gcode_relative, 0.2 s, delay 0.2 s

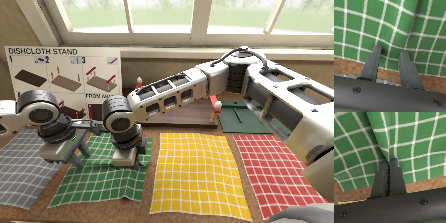R 336 8 13, 0 0 -100, 94 -35 0, 3. L 400 164 20, -1 0 -100, -94 35 1, 29. Base. Head -18 42. Camera 119 -26 406, 71 -23 -67, -31 -95 0

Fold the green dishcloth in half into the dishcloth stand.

T1 G91 G1 X0.0 Y0.0 Z0.0 A0.0 B0.0 C0.0 S6.0
T2 G91 G1 X0.0 Y0.0 Z0.0 A0.1 B-0.1 C0.0 S59.7
